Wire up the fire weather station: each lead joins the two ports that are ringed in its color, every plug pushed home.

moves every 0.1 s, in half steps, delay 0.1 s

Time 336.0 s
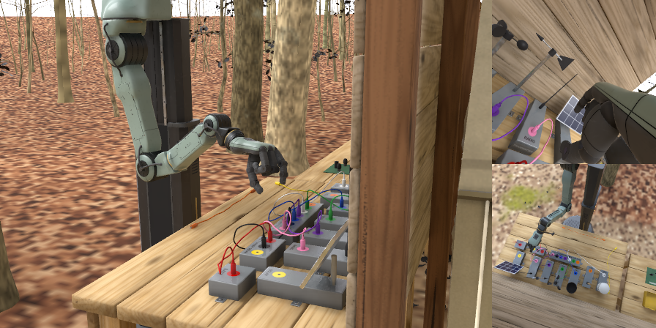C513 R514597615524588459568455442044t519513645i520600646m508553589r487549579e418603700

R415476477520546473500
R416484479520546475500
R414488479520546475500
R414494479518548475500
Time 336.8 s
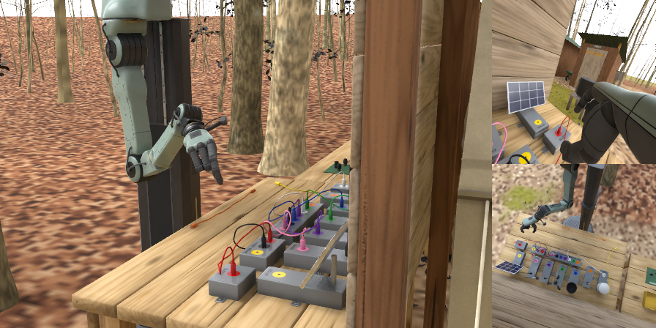C513 R479590608535587464498463407044t518513645i520600646m508553589r487549579e407605706

R415510487511550478500
R413512489509552478500
R416514491509552478500
R416516491507552479500
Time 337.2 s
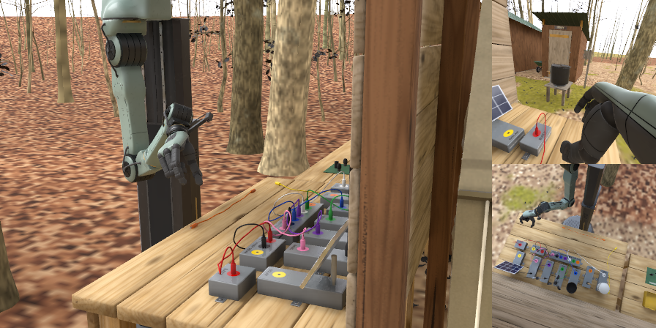C513 R458592605537582457452477415044t518513645i520600646m508553589r487549579e404606710

R416516491503552479500
R416518493501554480500
R418522494501554482500
R418524494499554482500
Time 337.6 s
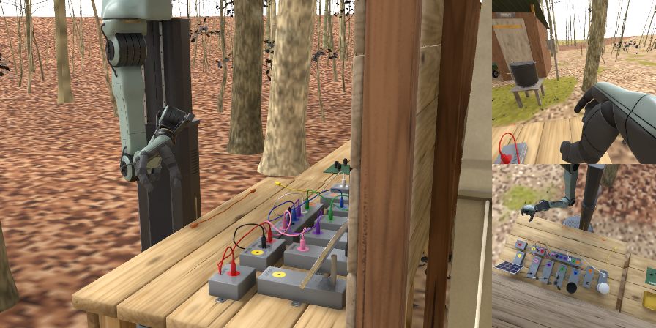C513 R439594603532577445420491441044t518513645i520600646m508553589r487549579e401606712

R418526494497554482500
R420528496498554484500
R423530498496554484500
R425534498494556487500
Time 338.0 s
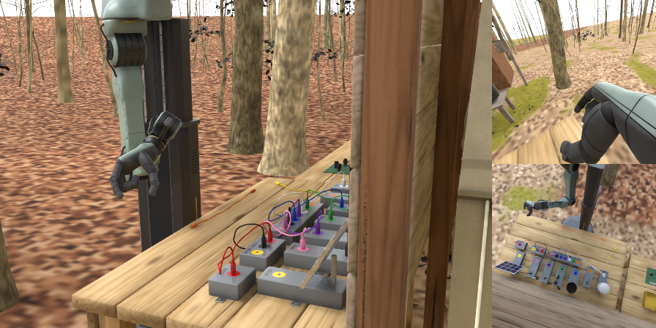C513 R422598602520572434404502472044t518513645i520600646m508553589r487549579e401606712

R431538499494554489500
R445538498495542491500
R461536498495530495500
R480522499498516498500
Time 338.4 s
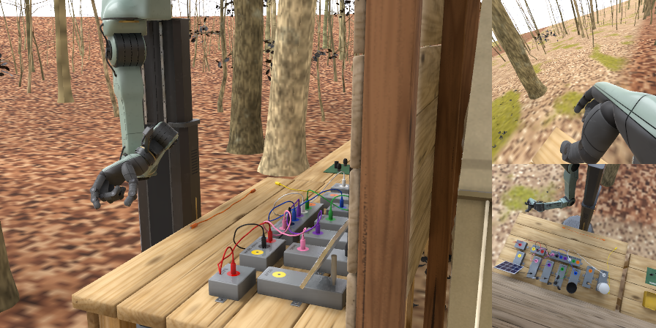C513 R404606602498567426402513514044t518513645i520600646m508553589r487549579e401606711

hold
R500502500
hold
R500500500
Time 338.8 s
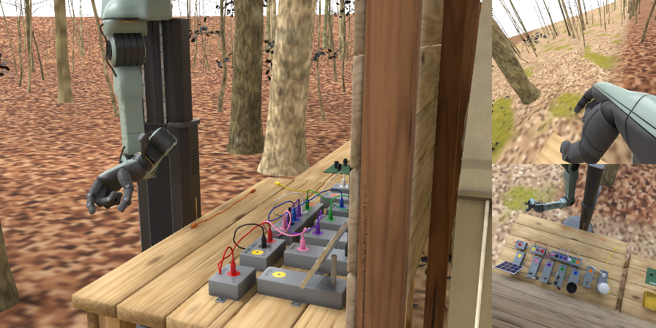C513 R402609602493566425403514521044t518513645i520600646m508553589r487549579e401606711

B500500506
B500500516
B500500528
R502500500 B500500538
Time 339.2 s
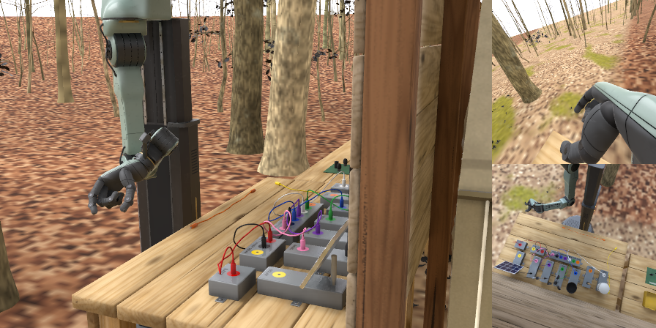C513 R404609602495566425403514519044t518513645i520600646m508553589r487549579e402606710

B500500547
B500500554
B500500558
R502500502 B500500560
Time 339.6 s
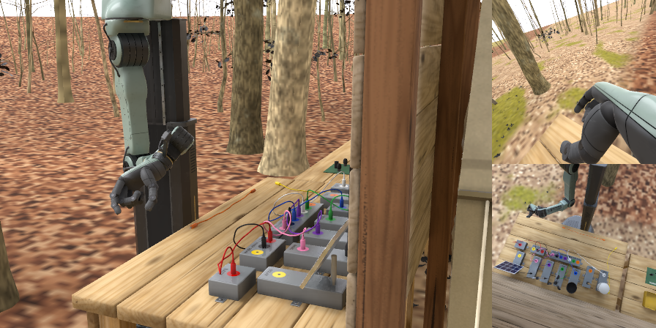C513 R423609602505566425401514506044t518513645i520600646m508553589r487549579e405606710

B500500560
R500500500 B500500559
B500500555
B500500548
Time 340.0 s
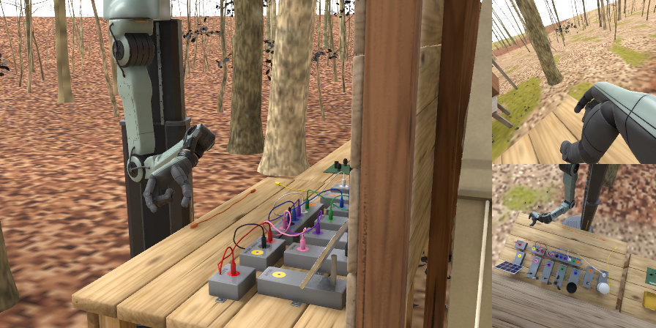C513 R444609607517566427401514490044t518513645i520600646m508553589r487549579e409606710

B500500539
B500500530
R498500498 B500500520
hold
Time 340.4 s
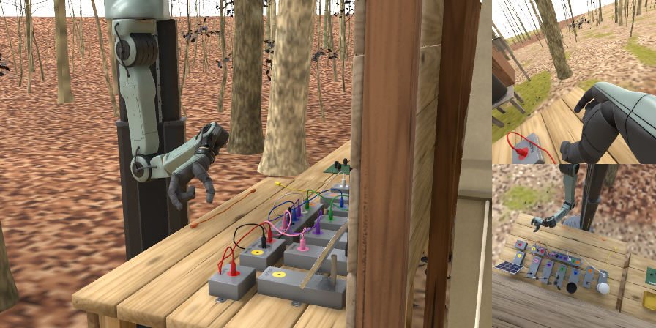C513 R461609613527566430404514476044t518513645i520600646m508553589r487549579e412606710

B497500501
R498500500 B490500499
B482500500
B474500500
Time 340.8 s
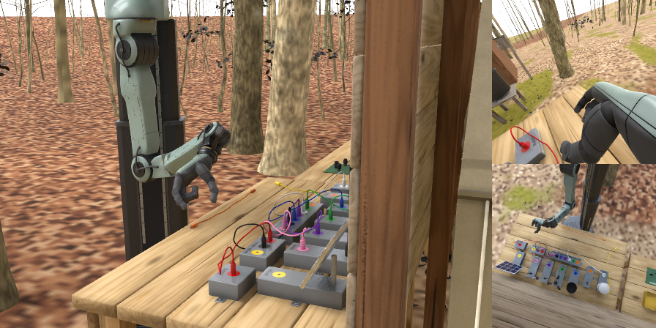C513 R464610615529566431405514474044t518513645i520600646m508553589r487549579e413606712

B467500500
B461500500
B456500500
B450500500
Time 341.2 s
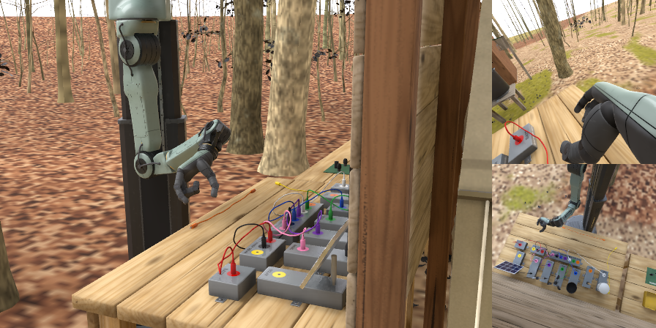C513 R464609630529566431405514474044t518513645i520600646m508553589r487549579e412606726

B446500500
B442500500
B440500500
B438500500
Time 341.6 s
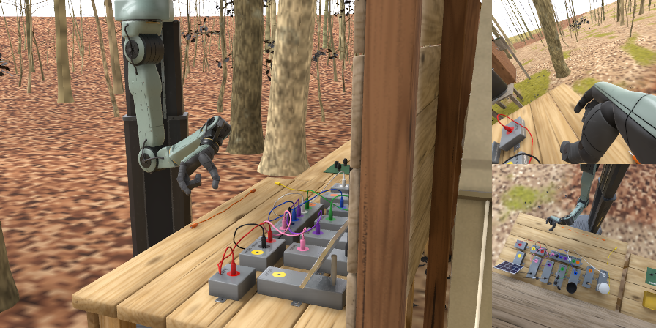C513 R464609653529566431405514474044t518513645i520600646m508553589r487549579e412606749

B438500500
B438500500
B439500500
B441500500
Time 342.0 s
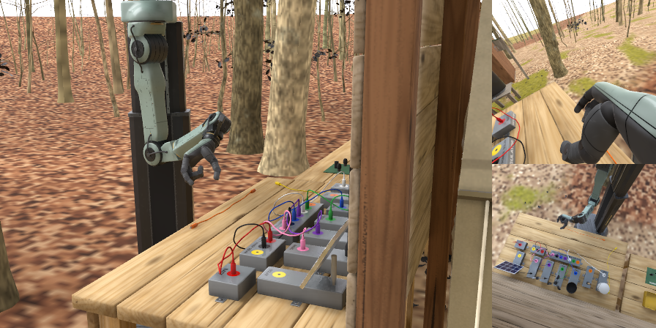C513 R463609681529566431405514474044t518513645i520600646m508553589r487549579e412606777

B445500500
B449500500
B454500500
B460500500
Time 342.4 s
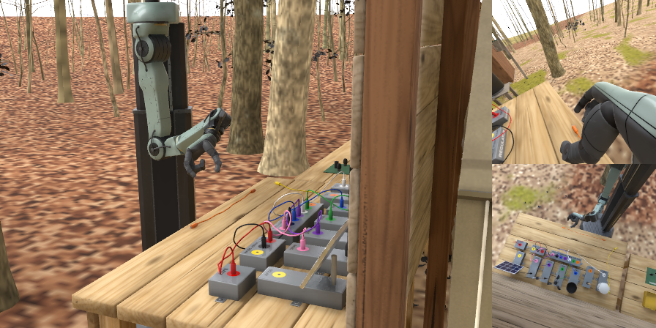C513 R463609706529566431405514474044t518513645i520600646m508553589r487549579e412606802

B466500500
B473500501
B480500501
B488500500
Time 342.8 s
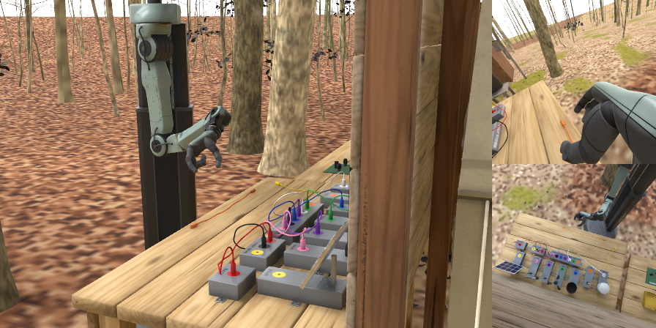C513 R463609721529566431405514473044t518513645i520600646m508553589r487549579e412606817

B495500501
B499500509
B501500524
B501500537
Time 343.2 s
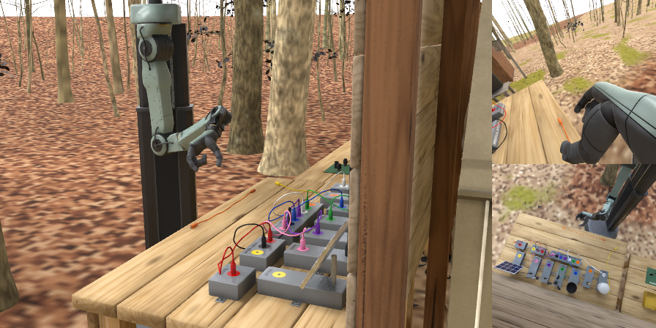C513 R464609725529566431405514472044t518513645i520600646m508553589r487549579e412606820

R502498502 B500500543
B499500540
R500500502 B500500528
B500500512
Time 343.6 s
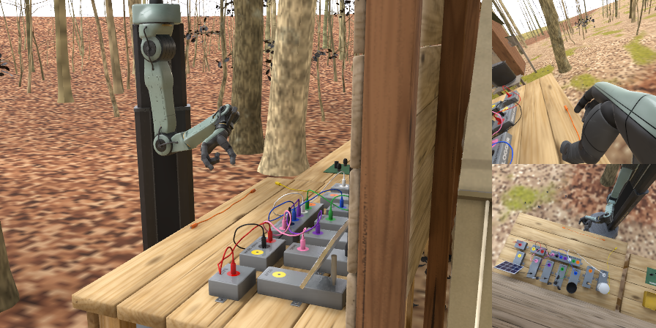C513 R478609732537566435409514461044t518513645i520600646m508553589r487549579e415606821

R497500496
hold
R498500500
hold
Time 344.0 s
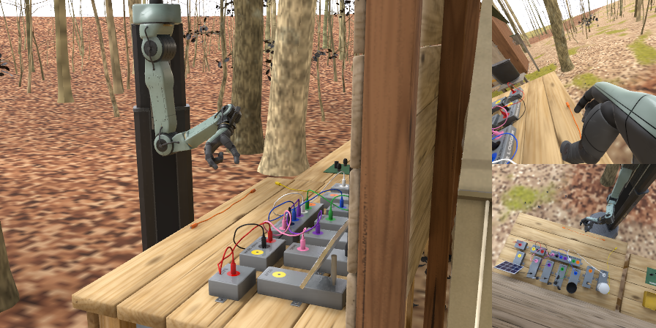C513 R480609734539566436410514459044t518513645i520600646m508553589r487549579e415606821

hold
hold
R489498483503508504500t501501497i500496494
R477500467505518505500t502505490i501493489
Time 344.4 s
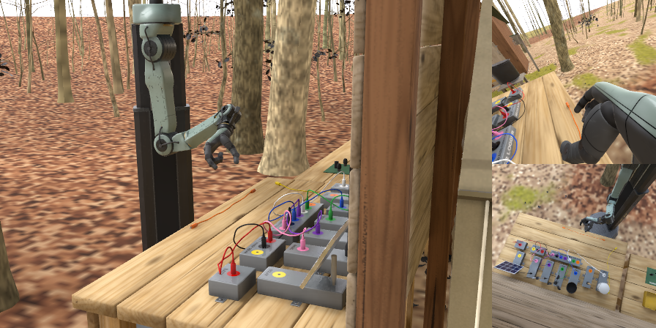C513 R480609733538567436409513460044t518513645i520599646m508553589r487549579e415606821

R468520450507526509500t503509485i502492486
R462544439510532513500t503510487i502492490
R460556435512534512500t502510493i502491495
R460560435512536512500t501510498i501492499
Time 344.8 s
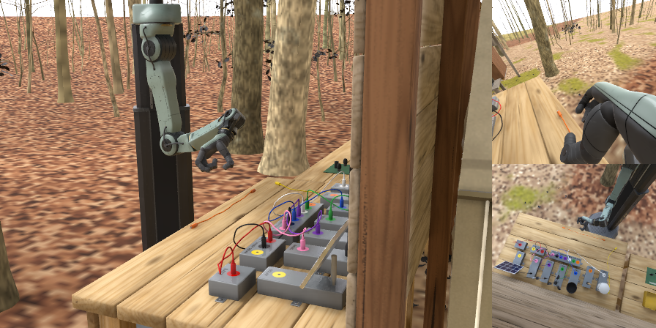C513 R471616722519573434402509481027t522524630i522587631m508553589r487549579e423605816

R464562437510536513500t500500499i500500499m500500499
R468562438510534513500t499493500i500500501m499500500
R473558441510530511500t500496500i500498500
R478550449509528509500t500503500m500500501
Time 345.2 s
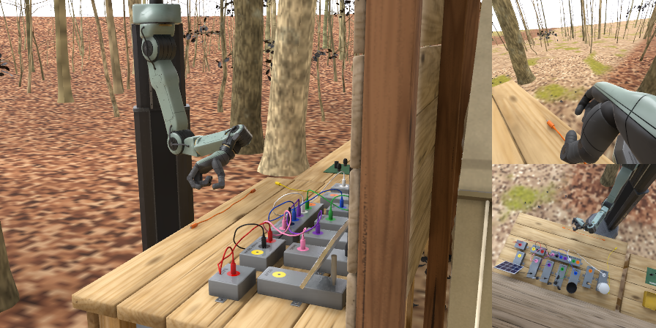C513 R463628710498578438400501504023t522526628i523584630m508553589r487549579e432601804

R481546454507524509500
R483542458507522507500t500505500
R489534465507518505500t500504500i500499500
R495518481t500501500i500498500m500500499
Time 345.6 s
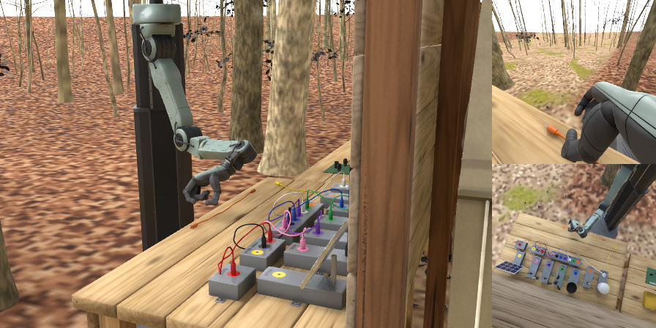C513 R457640698480581445404493525018t522530629i523581630m508553590r487549579e441595791

Rt500499500i500500501m500500499
Rt500501500m500499500
Ri500498499m500500499
Ri500500499m500500501
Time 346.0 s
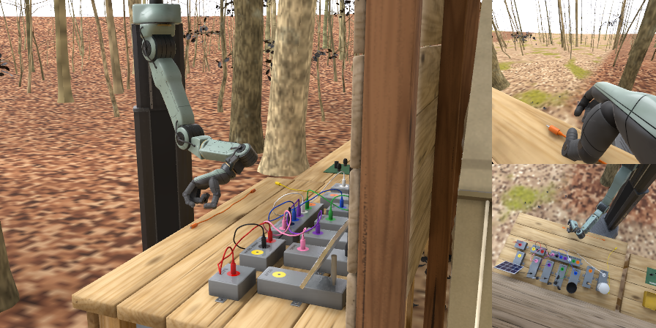C513 R457641697478582447404492527016t522531629i523581631m508552589r487549579e443593787

hold
R498508490m500500501
R494518477500498500500
R492530461500496500500
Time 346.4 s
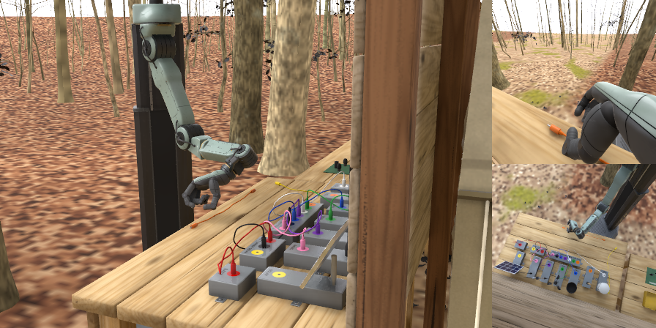C513 R457642696478582447404492527015t522532629i523581630m508552590r487549579e443593786

R490538451500496500500
R490536459
R494530475500498500500
R496524488
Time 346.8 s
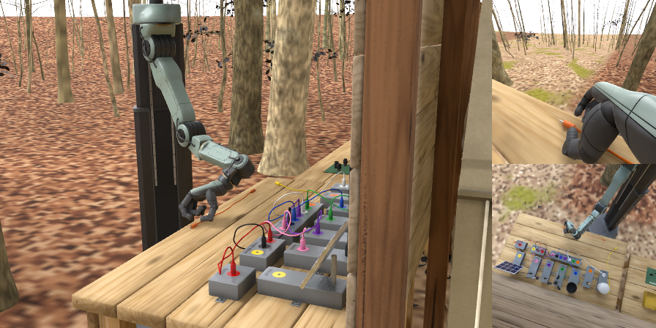C513 R454651687479582446403492525015t522532629i523581630m508552590r487549579e445589780

R497516494t500501500
R497510496t500504500i500496500
R500506498t500505500
Ri500496500
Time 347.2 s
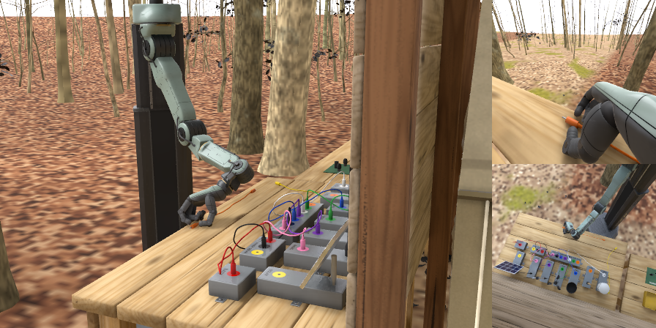C513 R454654685479582446403492524012t522535629i523579630m508552590r487549579e446587777

Ri500496500
Rt500501500i500496500
Rt500501500i501495500
Rt500502500i501495500
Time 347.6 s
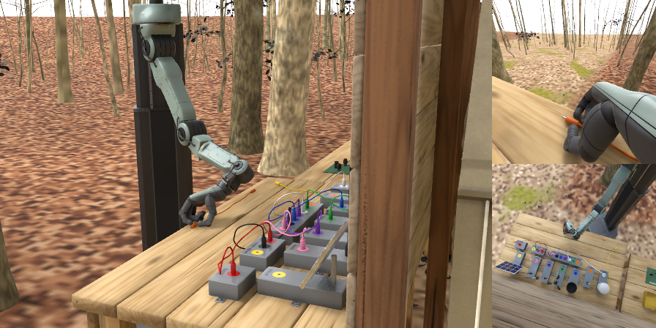C513 R454654685480582446403492524006t522538629i524574630m508552590r487549579e446587777

Rt500503500i500495500
Ri500495500
Rt500504500i500498500
R500496500t500501499i500498499m500500499
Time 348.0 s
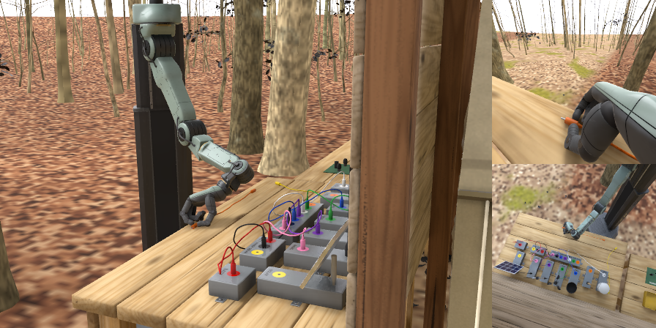C513 R454654685480582446403492524001t522540629i524569631m508552590r487549579e446587777

R500490500t501504497i501496497m500500496r500500497
R500478500t501506496i501493496r500500496
R500468500t501505498i501495497m500500496
R500474500t500502499i500497499m500500496r500500497
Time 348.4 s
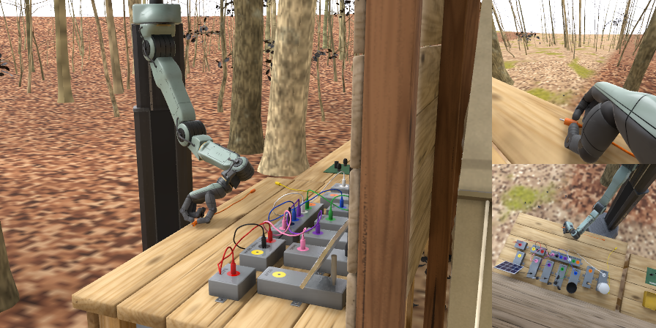C513 R454652685480582446403492524001t522541628i524568630m508552586r487549577e445588778

Rm500500496r500500497
R500498500t500504498i501495498m500500496r500500497
Rt500505499m500500496r500501497
hold
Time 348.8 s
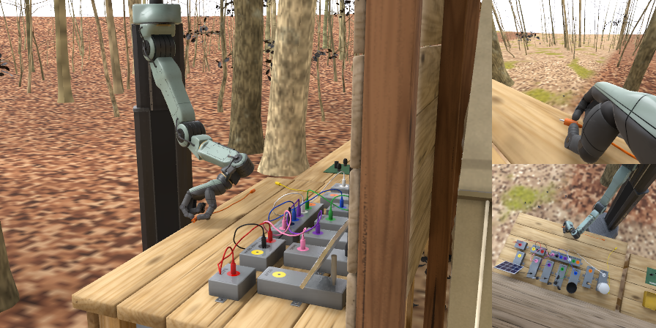C513 R454648685480582446403492524001t522540628i525568631m508553581r487549573e445589779

Rm500500497r500501497
hold
Rm500501498r500501498
R500498500
Rm500501499r500502499
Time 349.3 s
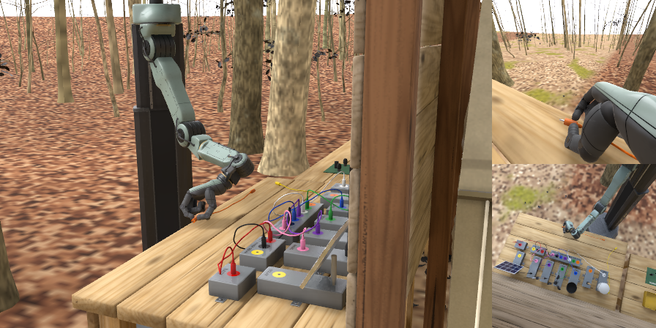C513 R454648685480582446403492524001t522541629i525568631m508553577r487550569e445589779

hold
hold
R506478501506490499500
R512454502516478500500
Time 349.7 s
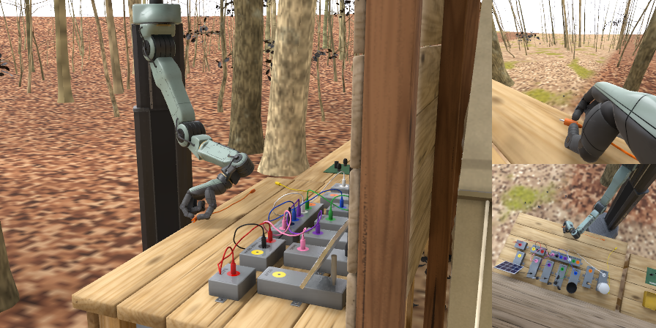C513 R454648685480582447403492523001t522541629i525568631m508554576r487552568e445589779

R519440503524466500500
R523438505528458500500t501506497i501494497
R531436503528454500500t501507497i501493497
R535436503529450502500t501508496i501492496
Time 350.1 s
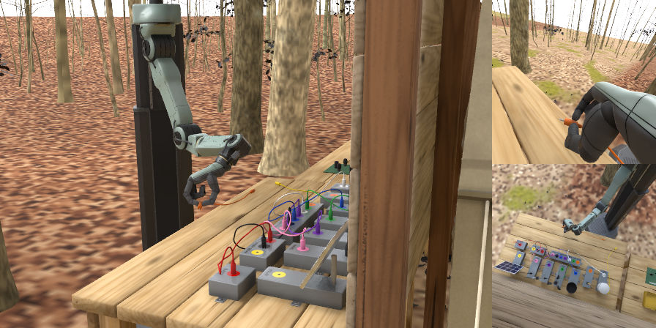C513 R458636687492590457400491499001t522541629i525568631m508554576r487552568e441592783

R539434504529448504500t501509495i502491495r500500499
R541436506527448504500t501510495
R545438505525448504500
R548440507523446505500t501508496i501492495
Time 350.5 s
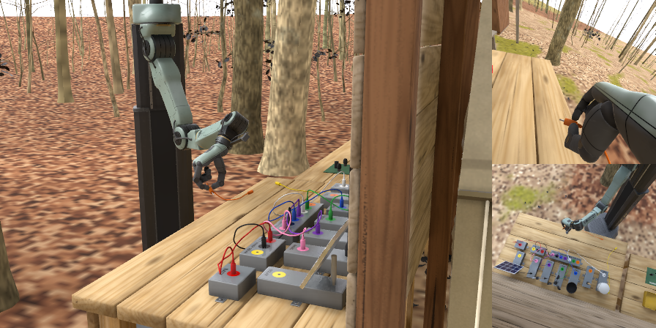C513 R469621688504598480411495455001t522541629i525568631m508554576r487552567e441592783

R550444508519446505500i501493496
R552446508517444505500t501504498i501495498m500500499
R554448508517444505500
R556450509515444506500t501505498i501495497
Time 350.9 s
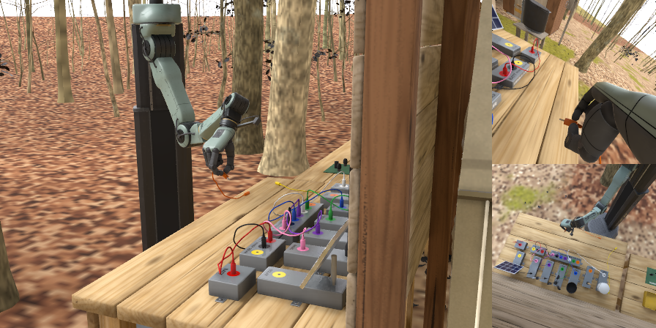C513 R480608691505600497437501422001t523541629i525568631m508554576r487552567e445590780

R560452511511442506500
R563456513507442507500m500500501
R565460514505444507500t500505498
R569464516503442508500t500506497
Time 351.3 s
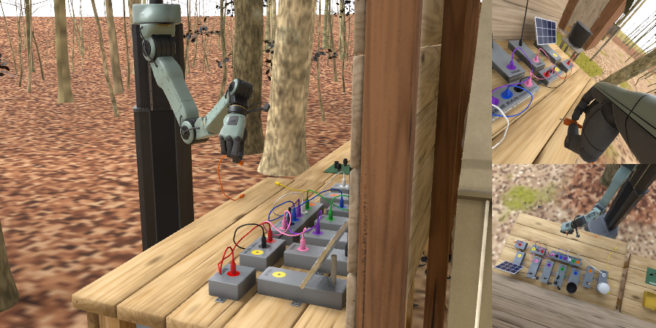C513 R494598693499600506476505403001t523541629i525567631m508554576r487552567e449585777

R570470518501442508500t501507497i501494497
R571476517499442508500t501508496i501493496
R574482519495444509500t501509496i501492495
R576488521493444507500t501510495i501491495
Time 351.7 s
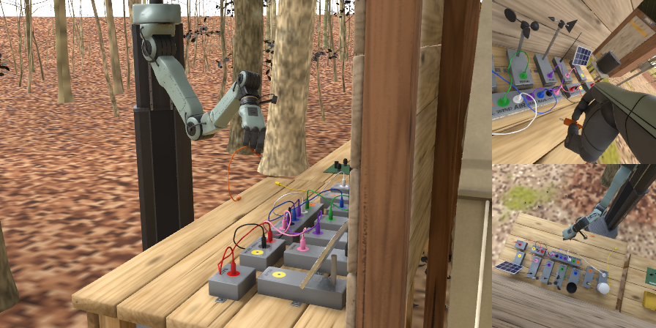C513 R507592696490599504515506401001t523541629i525568631m508554576r487552567e455581775

R576496521491444507500
R574506521487444508500
R572514521485444506500
R570524523483444507500
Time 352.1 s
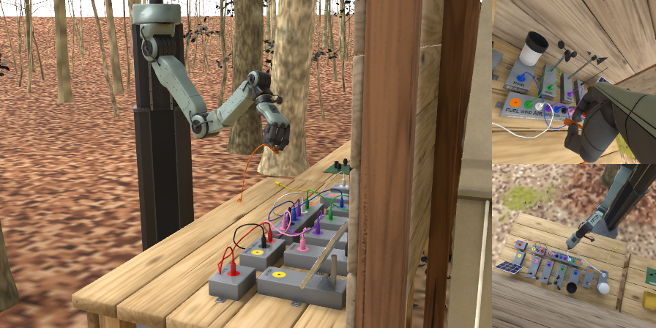C513 R526591700483598489559501419001t523541629i524568631m508554576r487552567e460580777

R566532522479446507500
R564540520477448508500
R558548519475450506500
R554556520471450507500
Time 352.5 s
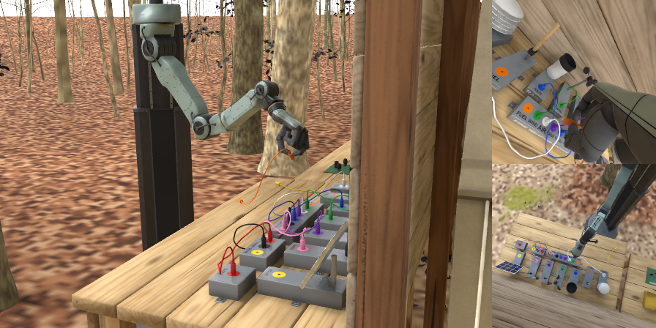C513 R541598704485593467586496450001t523541629i524568631m508554576r487552567e461582782

R547562519468450505500
R543566518466452505500
R535572515462456506500
R528574514460456504500
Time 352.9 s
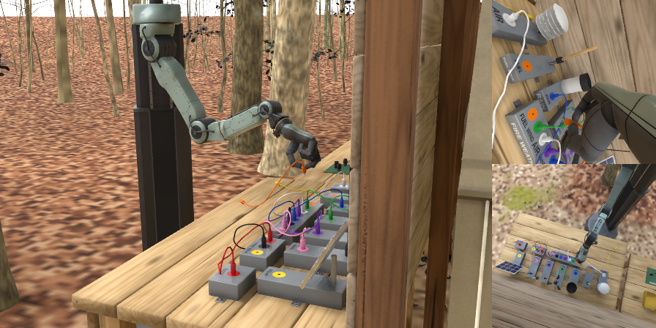C513 R552611706496581442599494486001t523541629i524568631m508554576r487552567e458587788

R522578513458458504500
R516578510458462504500
R509574507464470504500
R503564504472478502500
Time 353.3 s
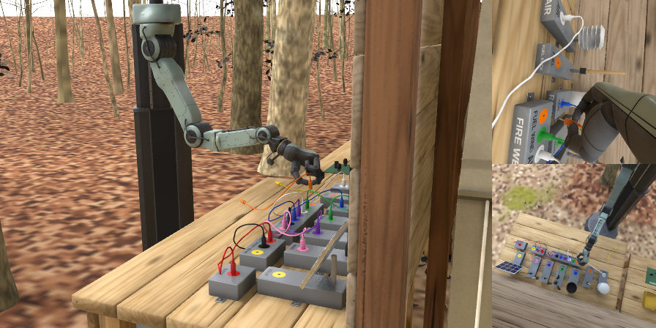C513 R558626708513560421599500517001t523541629i524568631m508554576r487552567e452592794

R498540502484488500500
Rt501509496i502492495m500500499
R500500500500498500500t500506497i501495497
R500500500t500505498
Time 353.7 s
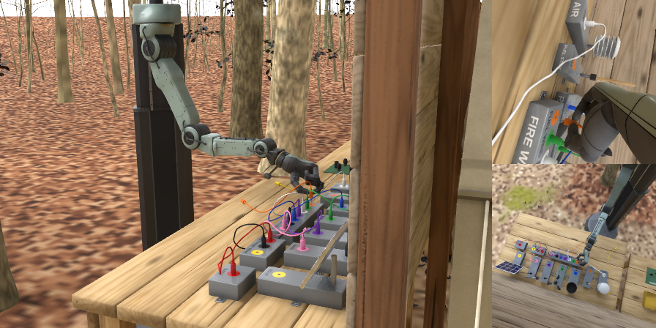C513 R558633708519552417597503524001t523541629i525568631m508554576r487552567e449594796

hold
hold
Rm500500501
R500502500
R500508500
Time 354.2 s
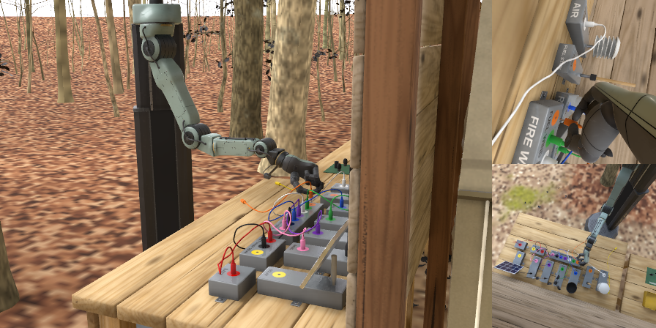C513 R558633708520552417597503525001t522541629i524568631m508554576r487552567e449594796

R502510498498502502500
R502510498
R500508500500500500500
R498510502
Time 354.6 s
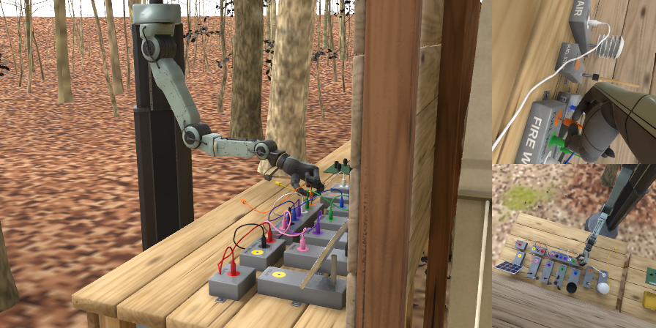C513 R559635708518552417597504524001t522541629i524568631m508554576r487552567e450594795

R498508500
hold
hold
R500504498509500495500i501496498
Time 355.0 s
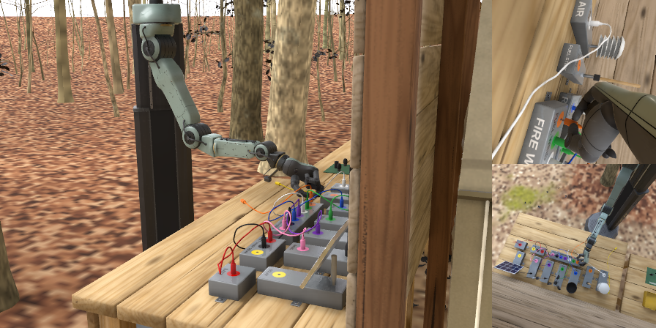C513 R558636708519552417597504524001t522541629i524568631m508554576r487552567e450594795

R500504498520502487500t501508496i501492496m500500501r500499502
R498504498524502484500t502514493i502487492m500500502
R498504498522500484500t503520489i504482488m500500501
R500504498522500484500t504522487i505480486
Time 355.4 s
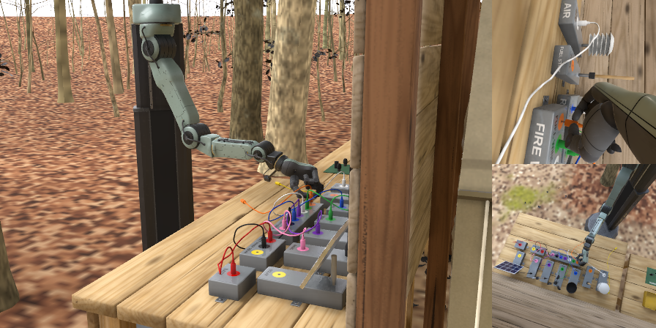C513 R558637708523561424597491523001t522541629i524568631m508554577r487551569e449593794

R502506498522500486500t504525486i505478484m500500499r500500499
R502508500515500492500t505526485i505476483
R502512502m500500499
R500516502i505476482r500501499
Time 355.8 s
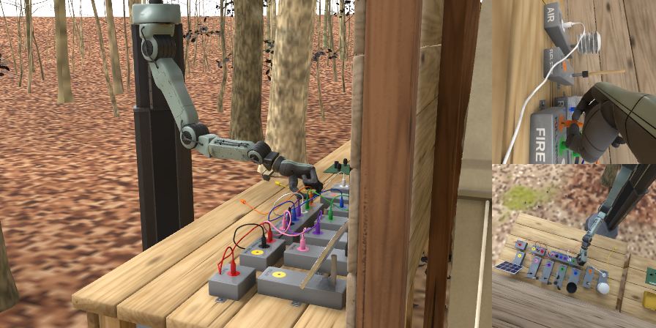C513 R558637707528568432596481521000t521541629i525568632m508554577r487551568e448593792

R502518502t505525485m500500499
R502522502
R500526502
R500530502
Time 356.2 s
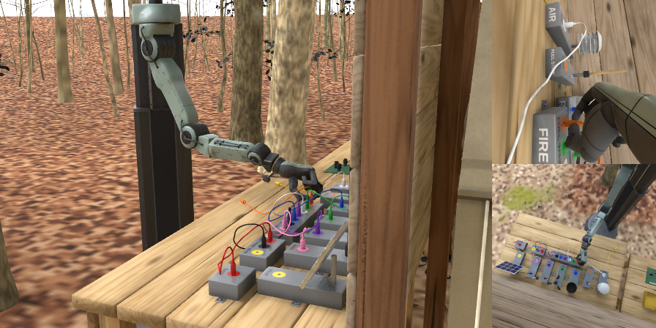C513 R558638707529567432596480521000t520542628i525568632m508554576r487552567e448593792

R502528502t506523487
R502522502
hold
hold
